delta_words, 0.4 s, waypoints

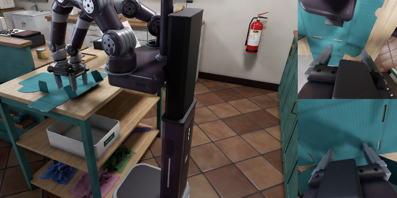R -412 587 1217, -1 100 0, 44 0 90, 92. L -433 527 1084, 5 100 -2, 90 -6 -43, 89. Base. Camera 602, 0 49 87, 100 0 0

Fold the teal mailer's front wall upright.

R right 3 down 13 near 1 tipaway 0 open 1 L left 13 up 3 away 6 tipaway 1 tipleft 1 close 2 B500500500
